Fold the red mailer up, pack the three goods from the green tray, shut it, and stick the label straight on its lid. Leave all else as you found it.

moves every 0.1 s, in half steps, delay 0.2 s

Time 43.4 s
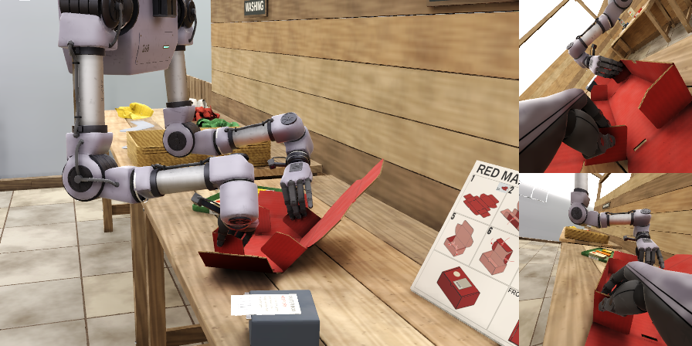C513 R480614570463585536532475591000t515549624i522566624m505557630r488558622l470558610e414573552 L522613621517593468527527592000t515464624i521451625m505452625r489452621l461400604e446573667

R516506502502502515500r500499500 L470514502489500466500
R512504503502502509500 L473516501488500468500
L473518501488502468500
R505502505 L475520499489502466500
L475522501490502468500
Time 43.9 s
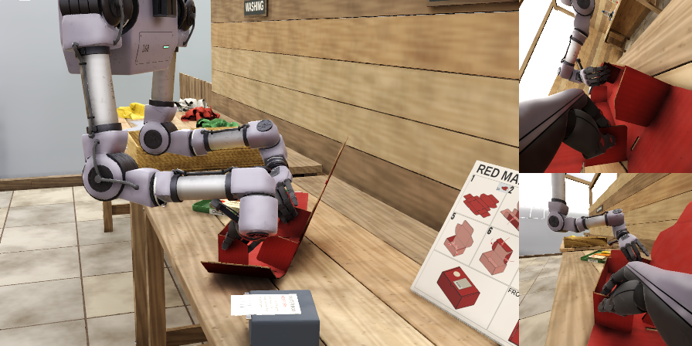C513 R482615569449577539536478590000t515548624i522566624m505557629r488558622l470558610e425572551 L517615622546580462535523591000t515464624i521451625m505452624r489452621l461400604e429573671

L479520500491504473500
L484516498491504479500
Rr500501500 L488512497493502488500
hold
Rt504535481r500499500 L495504496
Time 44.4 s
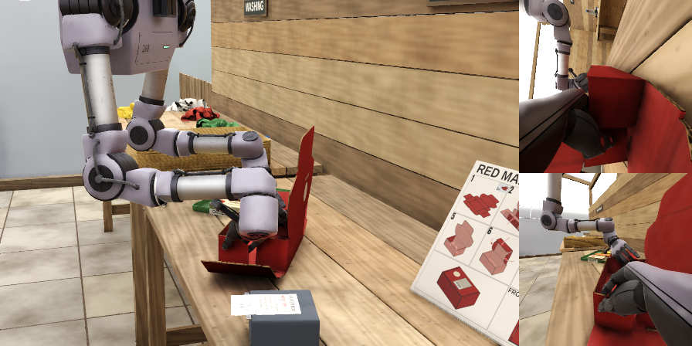C513 R482615569449577539536478590000t515548624i522566624m505557629r488558622l470558610e425572551 L514619622564564457541518589000t515465624i521451625m505452624r489452621l461400604e419570675

Rr500495498l500501500 L495502496498504501500
hold
Rm500467477r500499499
L495504495t507464481i498521489m500505497r500504498
Rr500498499 L495508495t506471487i499517492m500503499r500503499l500499500
Rt504534481r500496498 L493514494t505478491i499513494m500501500r500502499
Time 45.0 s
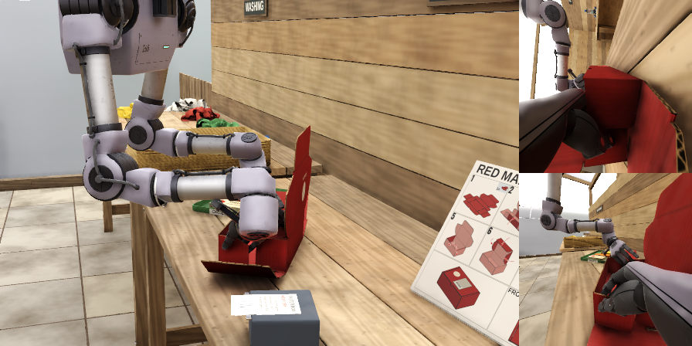C513 R482615569449577539536478590000t515547624i522566624m505557629r488558622l469559610e425572551 L513619622565563457542518589000t515465624i521451625m505452624r489452621l461400604e418570676

L494518492t505482493i499511495m500500501r500501499
L494520492t505484495i499511496l500501501
Rt504535481m500466476 L493522494t506486496i499510497m500500499l500501501
L493524494t502488497i499510497m500502498r500499500
Lt502488496
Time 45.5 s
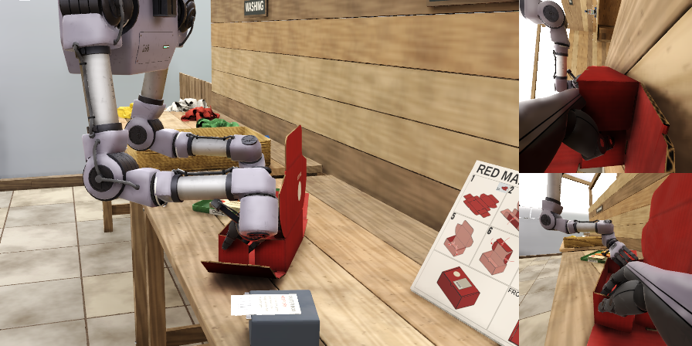C513 R482615569449577539536478590000t515547624i522566624m505557629r488557621l469559610e425572551 L513621621565562457542518589000t514465624i521449626m505451626r489452621l461401605e418570675

Lt502488497i499509497l500501501
Ll500501501
Lt504489497
Rt502527487m500478487r500498500 Lm500501500r500499500l499500500
Rt501509497m500490496r500499500 Li499509497l500501501
